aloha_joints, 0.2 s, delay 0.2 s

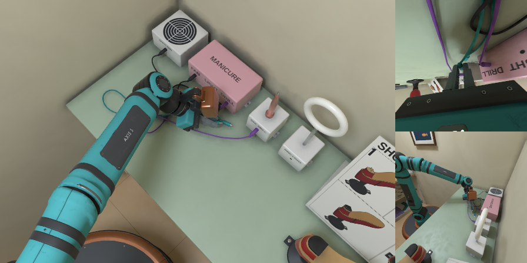R joints -51 1 113 -52 65 100, 567 375 898, 66 -32 -68, 44 90 0, 11. Camera 369 -20 1844, 14 37 -92, 93 -36 0
[-0.893, 0.010, 1.979, -0.911, 1.130, 1.747, 0.10]

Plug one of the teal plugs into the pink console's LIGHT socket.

[-0.917, -0.062, 2.018, -0.908, 0.908, 1.497, 0.00]
